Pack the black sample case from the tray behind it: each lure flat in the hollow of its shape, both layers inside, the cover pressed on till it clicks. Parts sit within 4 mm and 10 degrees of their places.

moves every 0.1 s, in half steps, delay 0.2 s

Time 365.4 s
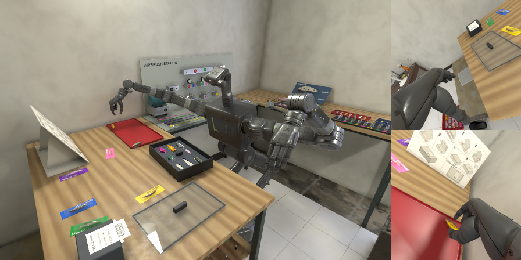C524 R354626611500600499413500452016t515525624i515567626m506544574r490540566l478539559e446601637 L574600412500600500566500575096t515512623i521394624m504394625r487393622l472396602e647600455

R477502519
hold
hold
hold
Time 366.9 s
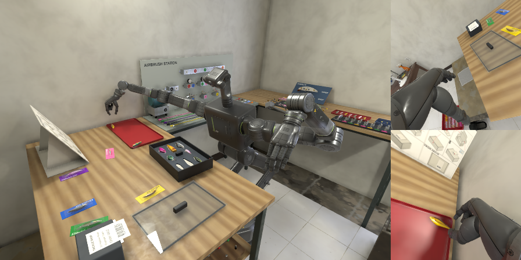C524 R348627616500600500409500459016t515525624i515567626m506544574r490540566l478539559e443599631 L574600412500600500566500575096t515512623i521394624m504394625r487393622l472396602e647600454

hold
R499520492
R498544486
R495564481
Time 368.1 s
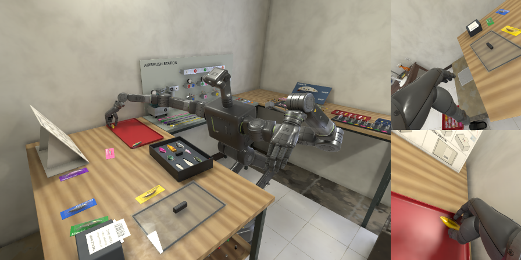C524 R346649611500600500409500459013t515527624i515565626m506544574r490540566l478539559e443608634 L574600412500600500566500575096t515512623i521394624m504394625r487393622l472396602e647600455

Rt500505498i501493497m500500499r500501499l501500499
Rt501509497i502490496m500500497r500500497l501500497
hold
R502498500i501492498m500500497r500500497l501500497
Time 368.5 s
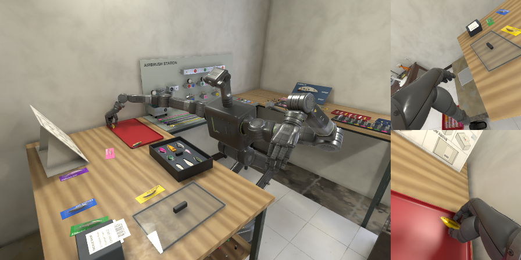C524 R346650611500600499409500460011t515528624i515562625m506544574r490540565l479539559e443608634 L574600412500600500566500575096t515512623i521394624m504394625r487393622l472396602e647600455

R502488500m500500497r500500497
R502468500m500500497r500500497l500500498
R509436493e500476500
R521406483m500500497r500500497l500500498e509464507
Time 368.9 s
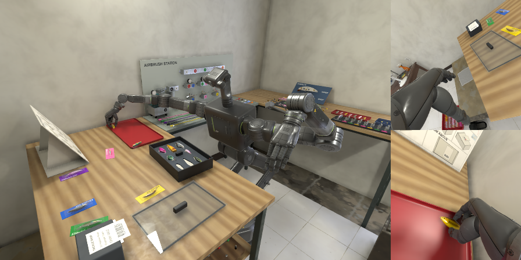C524 R346649611500600500409500460010t515528624i516562625m506544570r490540561l479539555e443608634 L574600412500600500566500575096t515512623i521394624m504394625r487393622l472396602e647600455

R542394464500498500500
R565404445m500500497r500501498l500501498
R584428428502496500500
R594454418m500500497l500501499
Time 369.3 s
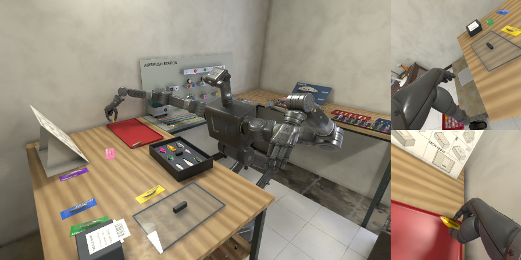C524 R353630604500600499409500459010t515528624i515562625m507544566r491540558l479540553e446602637 L574600412500600500566500575096t515512623i521394624m504394625r487393622l472396602e647599455

R599476412500496500500r499501499l500501499
R603490411
R605498409498496498500
R603500409498496498500m500501499r500502499l500501499
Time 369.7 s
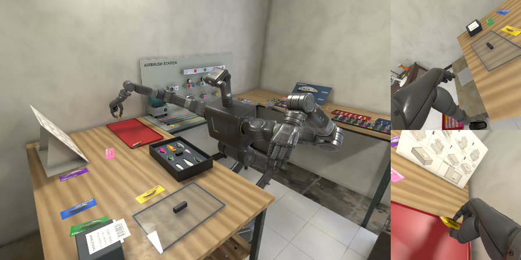C524 R369624589499600500410499457010t515528624i515562625m507544564r490541557l478541551e450604644 L574600412500600500566500575096t515512623i521394624m504394625r487393622l472396602e647600455

R604500407500494498500e501494496
R604500407500494498500e494488487
R603500409e491484482
R601502411500496498500e482480473
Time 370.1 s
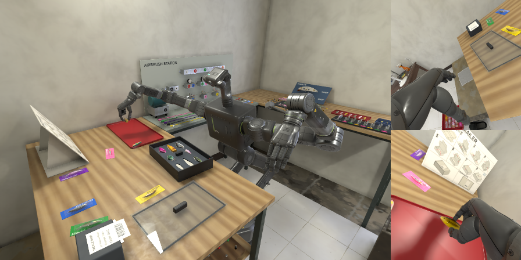C524 R390624571499600500411499454011t515528624i515562625m507545563r490543556l478542551e451603644 L574600412500600500566500575096t515512623i521394624m504394625r487393622l472396602e647599455

R601498409500494498500e478474462
R601498409500494498500e473472453
R603500411498494498500e472470445
R603498409e470464435
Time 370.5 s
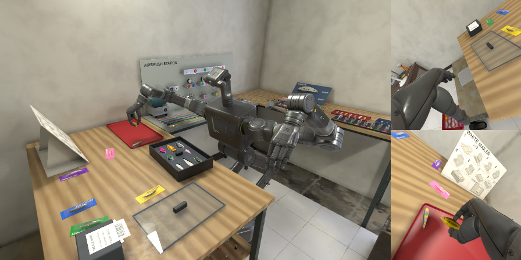C524 R410624553499600501413500452011t515528624i515562625m507545563r490543556l478542550e446599637 L574600412500600500566500575096t515512623i521394624m504394625r487393622l472396602e647600455

R601498411500496500500e470458420
R601500411500494500500e474454411
R601500413e479452400
R603500411500496498500e483452390
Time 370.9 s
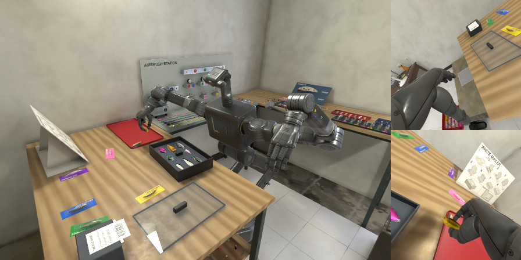C524 R430624534499600501414499449011t515528624i515562625m507545563r490543556l478542550e440591622 L574600412500600500566500575096t515512623i521394624m504394625r487393622l472396602e647599455

R601500411500496498500e493452379
R603504411500494500500e499458376
R601508413e510464370
R601510413498496500500e521468370
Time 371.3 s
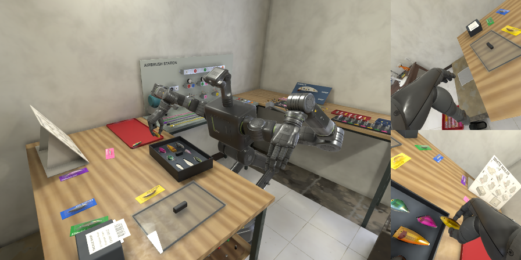C524 R450625516500600501416500446011t515528624i515562625m507545563r490543556l478542550e438581598 L574600412500600500566500575096t515512623i521394624m504394625r487393622l472396602e647599455

R601514413e531472369
R601516415498496498500e540480373
R601520415e548488374
R598522416500496500500e556498377
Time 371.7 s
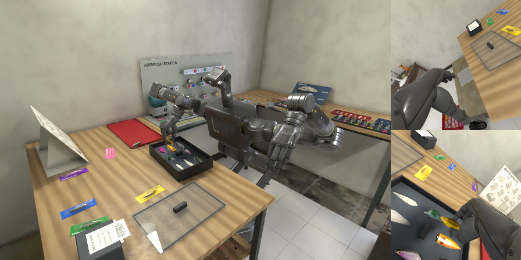C524 R470627497499600501417500444011t515528624i515562625m507545563r490543556l478542550e444575571 L574600412500600500566500575096t515512623i521394624m504394625r487393622l472396602e647600454

R589522423e560502390
R572520439e554502415
R549512459
R523504483
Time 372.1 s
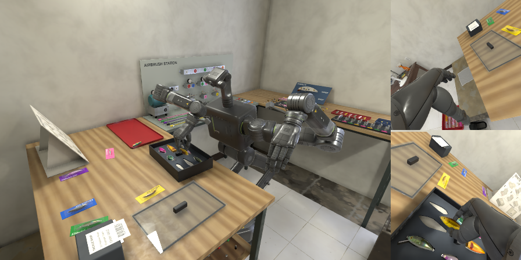C524 R489632481499600501418500443011t515528624i515562625m507545563r490543556l478542550e455575550 L574601412500600500566500575096t515512623i521394624m504394625r487393622l472396602e647600454

hold
hold
hold
R500498502498498500500
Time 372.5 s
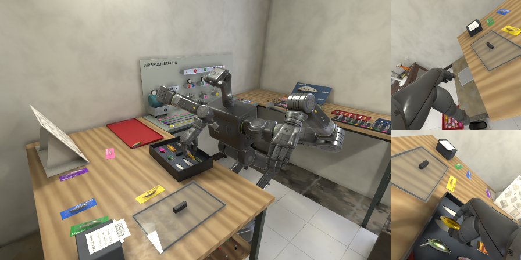C524 R493634477499600501418500443011t515528624i515562625m507545563r490543556l478542550e458575546 L574600412500600500566500575096t515512623i521394624m504394625r487393622l472396602e647599454

hold
hold
Rt502509498
hold
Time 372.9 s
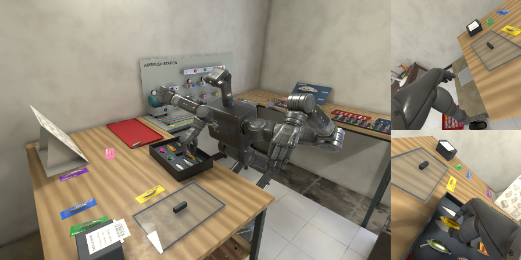C524 R493634477500600500419500442011t515528624i515562625m507545563r490543556l478542550e457575547 L574601412500600500566500575096t515512623i521394624m504394625r487393622l472396602e647599455

hold
hold
hold
R499498504
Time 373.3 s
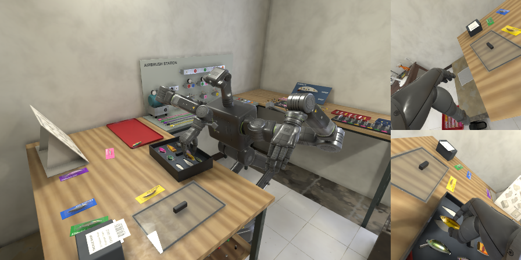C524 R493634477500600500419500442011t517528624i515562625m507545563r490543556l478542550e457575547 L574601412500600500566500575096t515512623i521394624m504394625r487393622l472396602e647599455

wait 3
R499518506
R499538506
R499542506500500498500
R500530502t500507499i501494499
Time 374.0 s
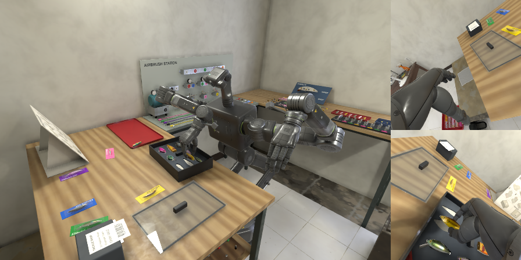C524 R493637477500600500419500442011t517528624i515562625m507545563r490543556l478542550e456577546 L574600412500600500566500575096t515512623i521394624m504394625r487393622l472396602e647599455

R500514502t500502500i500498500
R502508502t500499500i500500499
Rt500498500i500501500
Rt500498500i500502500
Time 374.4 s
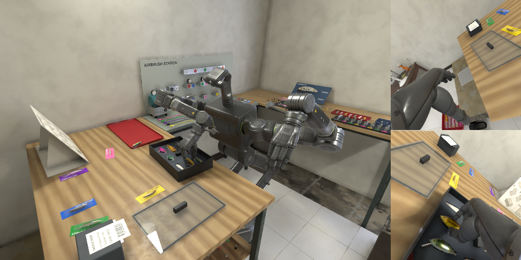C524 R493642477500600500419501442012t516528624i515563626m507545562r490543556l478542550e456580545 L574601412500600500566500575096t515512623i521394624m504394625r487393622l472396602e647599455

Rt500498500i500502500
Rt500499500i500503500
Rt500501500i500502500
R499492504t500501500i500502500m500500501r500500501l500500501
